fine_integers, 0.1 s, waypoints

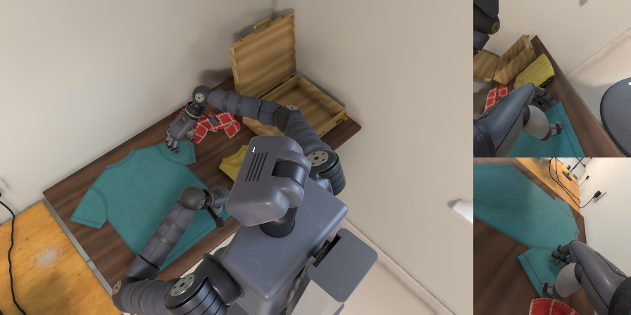R 598 -194 25, 0 0 -100, 18 98 0, 42, tips 15 19 124, 21 75 125, 4 76 125, -12 76 122, -28 78 109. L 301 -99 26, 0 0 -100, 10 100 0, 36, tips 15 -22 124, 21 -72 125, 4 -72 125, -12 -73 122, -27 -75 109. Base. Camera -130 365 1266, 36 -44 -82, -73 -68 4
59794,-19449,2496,-2884,-31249,-38,4177,1493,1875,12399,2097,7547,12505,405,7555,12537,-1240,7597,12175,-2764,7822,10939,30086,-9888,2575,-1497,-31365,-5,3584,1528,-2156,12406,2096,-7246,12503,410,-7234,12514,-1244,-7267,12165,-2739,-7514,10923,0,0,0

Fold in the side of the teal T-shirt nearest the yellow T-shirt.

59803,-19457,2285,-2887,-31247,-38,4140,1508,1861,12399,2094,7554,12502,408,7625,12570,-1242,7547,12173,-2755,7784,10951,30093,-9896,2366,-1497,-31364,-3,3604,1538,-2124,12412,2093,-7268,12527,410,-7137,12469,-1247,-7260,12168,-2732,-7498,10923,-12,0,5
